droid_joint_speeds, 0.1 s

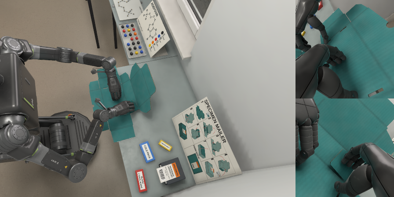R joints 35 32 -55 105 2 -53 51, 530 -80 37, 36 10 -93, 89 26 37, 44, tips 15 18 125, 21 76 125, 4 77 125, -12 77 122, -27 79 109. L joints 42 20 -40 83 69 -80 -55, 472 57 17, 1 -1 -100, 1 100 -1, 76, tips 15 -1 124, 21 -93 125, 4 -91 125, -13 -93 122, -27 -90 109. Torso joints 276. Base. Camera 410 -531 1200, 21 37 -90, 95 -30 10

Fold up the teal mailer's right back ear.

[0.00, -0.01, 0.00, -0.02, -0.01, 0.01, 0.00, 0.54, 0.000, 0.000, 0.000, 0.000, 0.000, 0.000, 0.000, 0.000, 0.000, 0.000, 0.000, 0.000, 0.000, 0.000, 0.000, 0.00, 0.00, 0.00, 0.00, 0.00, 0.00, 0.00, 0.20, 0.000, 0.000, 0.000, 0.000, 0.000, 0.000, 0.000, 0.000, 0.000, 0.000, 0.000, 0.000, 0.000, 0.000, 0.000, 0.000, 0.000, 0.000, 0.00]
